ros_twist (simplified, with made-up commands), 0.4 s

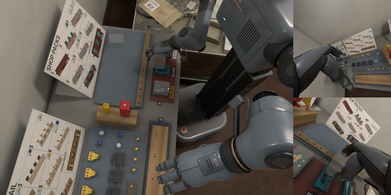R 320 -169 106, 3 -1 -100, 89 -46 3, 72, tips 17 3 124, 28 91 125, 6 92 124, -14 42 56. L 500 348 557, 0 0 -100, -100 0 0, 96, tips 17 13 122, 29 -106 123, 6 -107 125, -18 -107 121. Base. Camera 628 347 1097, -17 -32 -93, -94 34 6

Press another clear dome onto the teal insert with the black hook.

right_twist: {linear: {x: -0.073, y: 0.043, z: -0.070}, angular: {x: 0.02, y: 0.01, z: 0.05}}
right_gripper: {position: 0.057}
right_thumb: {thumb_x: 0.000, thumb_y: 0.000, thumb_z: 0.000}
right_index: {index_x: 0.000, index_y: 0.000, index_z: 0.000}
right_middle: {middle_x: 0.000, middle_y: 0.000, middle_z: 0.000}
right_ring: {ring_x: 0.000, ring_y: 0.000, ring_z: 0.000}
left_twist: {linear: {x: 0.000, y: 0.000, z: 0.000}, angular: {x: 0.00, y: 0.00, z: 0.00}}
left_gripper: {position: 0.096}
left_thumb: {thumb_x: 0.000, thumb_y: 0.000, thumb_z: 0.000}
left_index: {index_x: 0.000, index_y: 0.000, index_z: 0.000}
left_middle: {middle_x: 0.000, middle_y: 0.000, middle_z: 0.000}
left_ring: {ring_x: 0.000, ring_y: 0.000, ring_z: 0.000}
cmd_vel: {linear: {x: 0.000, y: 0.000}, angular: {z: 0.000}}
